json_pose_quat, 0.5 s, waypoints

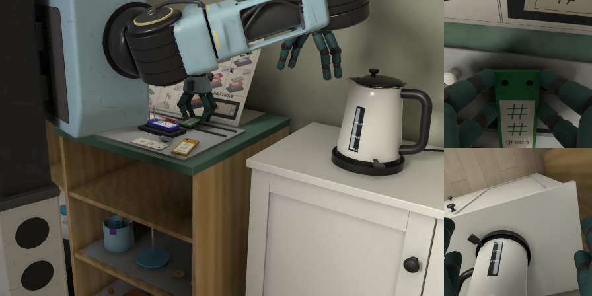R 508 -161 260, 0 0 -100, 0 100 0, 112, tips 19 -66 131, 19 66 131, -19 66 131, -19 -66 131. L 550 294 27, 1 0 -100, 37 -93 0, 36, tips 19 25 131, 19 -27 131, -19 -27 131, -19 26 131. Base. Camera -339 -850 463, 62 71 -35, 76 -65 2
{"right": {"position": [0.508, -0.161, 0.260], "rotation": [0.001, 0.000, -1.000, 0.000], "gripper": 0.112, "thumb": [0.019, -0.066, 0.131], "index": [0.019, 0.066, 0.131], "middle": [-0.019, 0.066, 0.131], "ring": [-0.019, -0.066, 0.131]}, "left": {"position": [0.550, 0.294, 0.027], "rotation": [0.001, 0.982, 0.187, 0.003], "gripper": 0.036, "thumb": [0.019, 0.025, 0.131], "index": [0.019, -0.027, 0.131], "middle": [-0.019, -0.027, 0.131], "ring": [-0.019, 0.026, 0.131]}, "base": [0.000, 0.000, 0.000]}

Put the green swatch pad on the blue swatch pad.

{"right": {"position": [0.507, -0.161, 0.261]}, "left": {"position": [0.511, 0.301, 0.102], "rotation": [0.000, 0.927, 0.374, 0.002], "gripper": 0.021, "thumb": [0.019, 0.011, 0.126], "index": [0.019, -0.003, 0.123], "middle": [-0.019, -0.004, 0.123], "ring": [-0.019, 0.003, 0.123]}}
